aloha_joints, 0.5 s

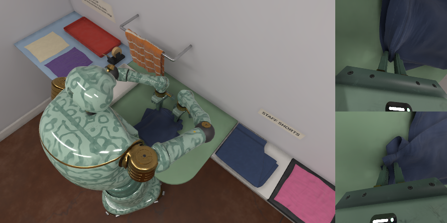R joints 79 19 -102 76 118 -89 -8, 453 -87 19, -25 5 -97, -97 -1 25, 17. L joints 65 17 -80 78 106 -105 4, 444 55 19, -21 -7 -97, -98 -1 22, 17. Torso joints 343. Base. Camera -28 -444 1129, 38 34 -86, 66 -75 -1
[1.137, 0.292, -1.401, 1.363, 1.857, -1.832, 0.064, 0.15, 1.385, 0.336, -1.775, 1.325, 2.068, -1.552, -0.143, 0.15, 0.343, 0.000, 0.000, 0.000]

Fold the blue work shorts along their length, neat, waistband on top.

[1.134, 0.290, -1.403, 1.357, 1.850, -1.830, 0.060, 0.05, 1.379, 0.332, -1.776, 1.315, 2.067, -1.553, -0.147, 0.07, 0.343, 0.000, 0.000, 0.000]
